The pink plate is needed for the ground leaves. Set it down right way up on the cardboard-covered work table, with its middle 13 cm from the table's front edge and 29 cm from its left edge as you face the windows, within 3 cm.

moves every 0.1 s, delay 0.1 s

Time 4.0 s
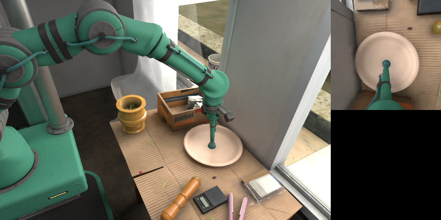C538 R546672414512599504419512442000e461542386

Re494504498
hold
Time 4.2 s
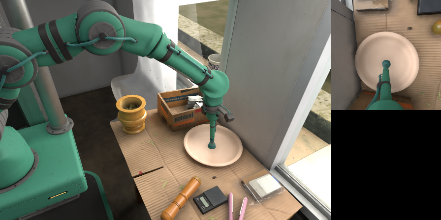C538 R546672414512599504419512442000e461543386

hold
R499491499
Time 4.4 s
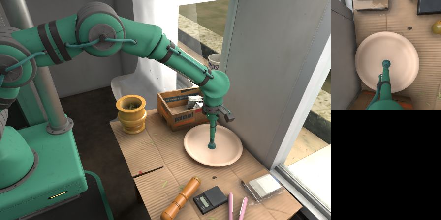C538 R546672414512599504419512443000e461543385

R497480497
R492473495
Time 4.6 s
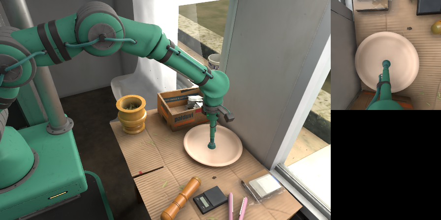C538 R546671414512599504419512443000e460542385

R489475492
R492484494
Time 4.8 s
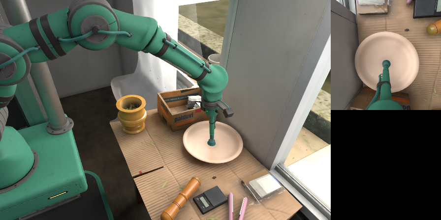C538 R544665413513599504419513443000e458538384

hold
hold
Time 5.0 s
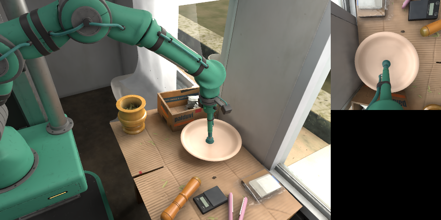C538 R542661412513599504419513443000e455534383

Re497502498
hold
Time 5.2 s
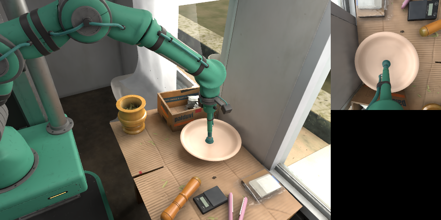C538 R542662412513599504419513442000e455534383

hold
hold
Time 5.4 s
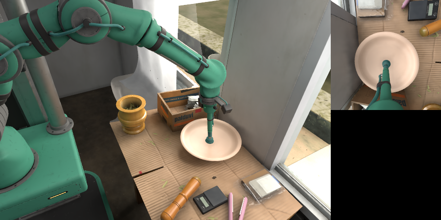C538 R543661412513599504419513442000e455535383

hold
R500500499
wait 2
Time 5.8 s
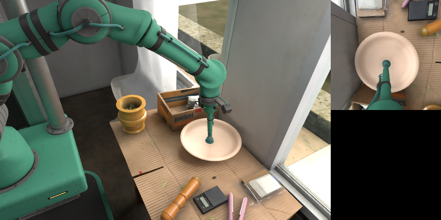C538 R542662412513599504419513442000e455535383

hold
R487495491
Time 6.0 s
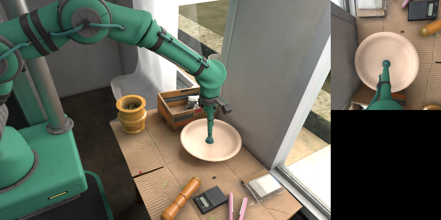C538 R542662412513599504419513442000e455535383

R473491483
R464489478
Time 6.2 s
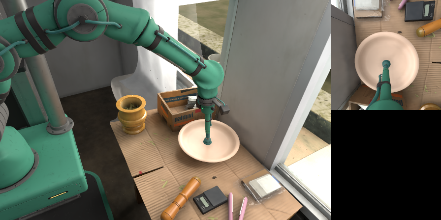C538 R538661409513599504419513443000e454533382

R457491477500500501500
R452494480500500502500
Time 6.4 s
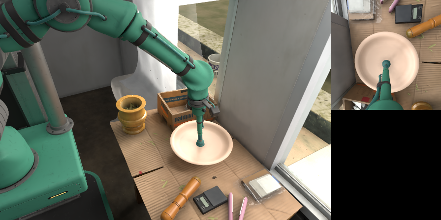C538 R530659404514599505419514443000e448527379

R450497484
R449502490500500502500
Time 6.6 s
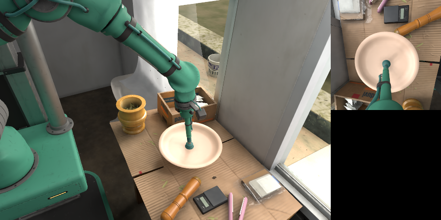C538 R519658401513599505419513443000e440521376

R450506496500500502500
R457515502
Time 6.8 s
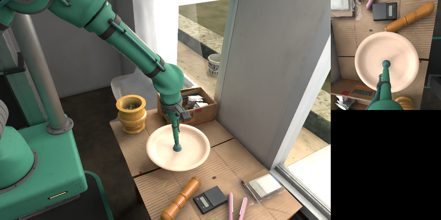C538 R507659399512599505419513443000e433517375

R466522505
R479524504
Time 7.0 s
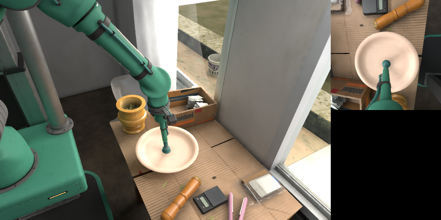C538 R498663400512599504419512443000e429515375

R491522503
R497517501
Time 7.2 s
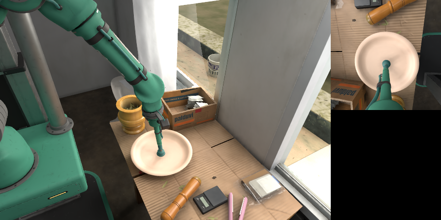C538 R495668401511599504419512443000e429516376

R499511500
R500505500
